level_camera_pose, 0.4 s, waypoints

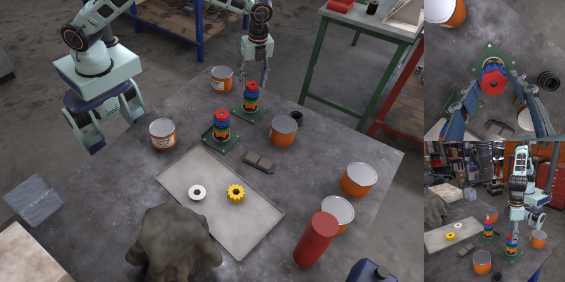R 148 707 888, 1 100 0, 98 -1 21, 60. Base. Camera 851, 0 76 65, 100 1 0
R537677472501600500598499521060 B500500500

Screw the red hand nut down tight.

R537677472501600500547499588060
